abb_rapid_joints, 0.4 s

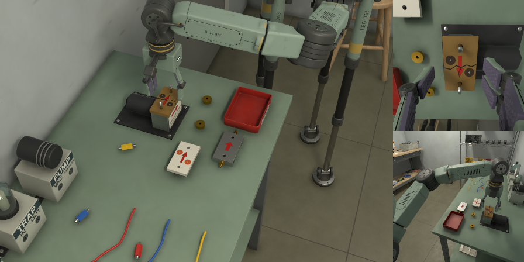R joints 17 110 82 80 72 101 -78, 510 -482 114, 0 1 -100, -38 -93 -1, 68. Torso joints 588. Base. Camera 1483 -398 1057, -66 0 -75, 1 100 -2
MoveAbsJ [16.9,109.7,82.2,80.2,71.6,101.0,-78.1], vmax, fine, tool0;
g_MoveTo 68.5;
Set_torso [588.2];
Set_base [0.0,0.0,0.0];

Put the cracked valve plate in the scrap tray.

MoveAbsJ [16.3,107.6,83.7,82.9,73.2,98.2,-79.2], vmax, fine, tool0;
